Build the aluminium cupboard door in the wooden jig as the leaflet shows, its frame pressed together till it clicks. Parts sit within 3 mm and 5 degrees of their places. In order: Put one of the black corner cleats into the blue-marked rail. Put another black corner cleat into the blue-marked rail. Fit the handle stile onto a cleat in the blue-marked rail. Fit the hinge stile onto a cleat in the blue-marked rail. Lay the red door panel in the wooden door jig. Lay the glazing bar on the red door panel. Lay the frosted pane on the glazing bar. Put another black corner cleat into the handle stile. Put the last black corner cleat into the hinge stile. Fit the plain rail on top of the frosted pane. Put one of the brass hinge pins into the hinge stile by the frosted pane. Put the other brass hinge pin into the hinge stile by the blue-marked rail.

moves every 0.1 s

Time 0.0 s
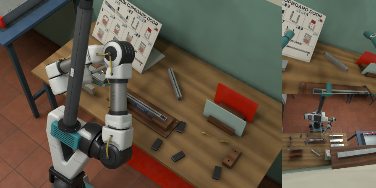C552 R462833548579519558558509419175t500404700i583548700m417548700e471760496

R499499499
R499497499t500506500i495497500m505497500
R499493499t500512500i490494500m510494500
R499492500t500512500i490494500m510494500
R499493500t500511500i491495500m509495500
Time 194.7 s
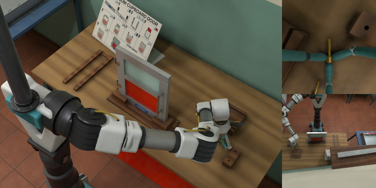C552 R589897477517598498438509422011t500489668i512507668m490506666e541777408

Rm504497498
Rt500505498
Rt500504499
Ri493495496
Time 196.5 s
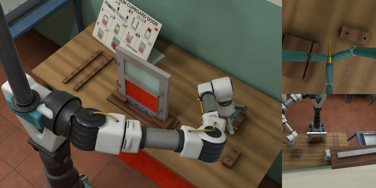C552 R594864479526596493421517441011t500490667i511507668m490507666e545764402

R517418509503524490500t500504498i493495495
R519418509503524490500
R519418509504525489500
R520418509505525488500
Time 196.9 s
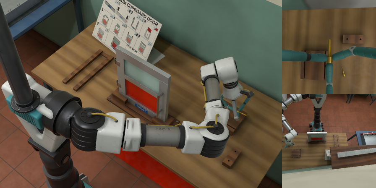C552 R599842482533594489412526461010t500490667i511507668m491506666e546758403

R521418508506526487500e501479515
R522419507506526487500e501476520
R523419506507527486500
R525420505508529484500
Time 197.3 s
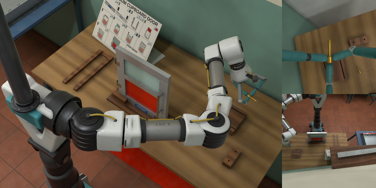C552 R607817484541590485409540488010t500490667i511507668m491506666e547751408

R526421504510530482500
R527422502512532481500
R529425500515534478500
R530430497517535477500t500503499m504499498
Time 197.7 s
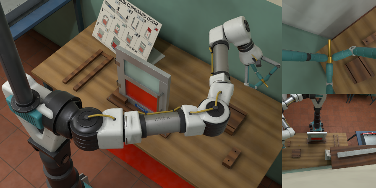C552 R618790484553582478422557526010t500490667i511507668m491506666e546745415

R527441496517532477500
R523454494515528479500
R517468495512521483500
R511479495509515488500
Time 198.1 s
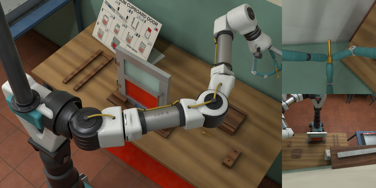C552 R626775483562574473446565554010t500490667i511507668m491507666e546742420

R506488497505508492500
R502493498
hold
hold
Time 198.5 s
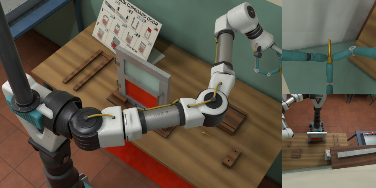C552 R629771482565570471458565563010t500490667i511507668m491507666e546742421

Ri492496494
hold
hold
Rt500502500i495496497m502499500 B500503500
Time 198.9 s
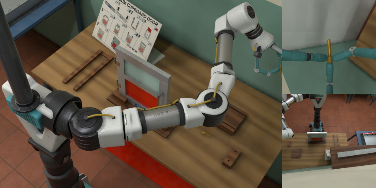C552 R629771482565570471458566563010t500490667i510508667m491507666e546742421

Ri496495497 B499508500
B499514499
B498520499
B498526498
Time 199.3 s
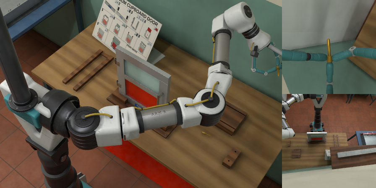C552 R626771483565570471458565563010t500489668i510508667m491507666e541742423

R495497501 B497531498
B497536498
B497541498
B497546498
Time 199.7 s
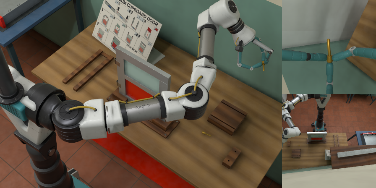C552 R612771490565570470458566563010t500489668i510508667m491507666e528742430

B496551497
B495556497
B495559497
B495563497
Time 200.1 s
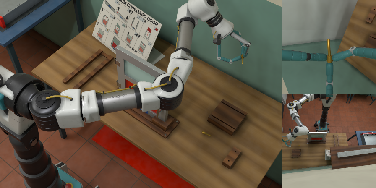C552 R593771499565570470459566563010t500489668i510508667m491507666e508742440

B495566496
B495569496
Rt500503498i497495497m501499499 B495571496
B494574496
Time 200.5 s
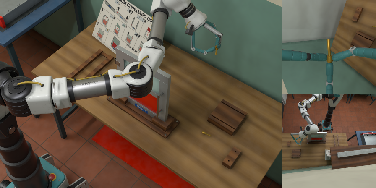C552 R572771509565570469459566564010t500489668i510508667m491507666e484742453

B494576496
B494577496
B494577496
B494577496
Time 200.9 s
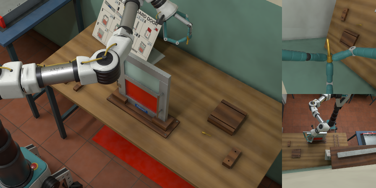C552 R541771525564570468460566564010t500489668i510507667m491507666e456742467

B494577496
B494577496
B494576496
B494574496
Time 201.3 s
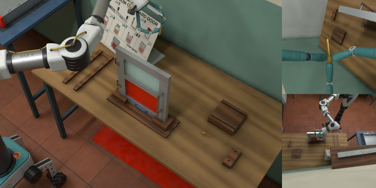C552 R515771539564570467461566565010t500489668i510507667m491507666e429742482

B495572496
B495570496
B495567496
B495564496
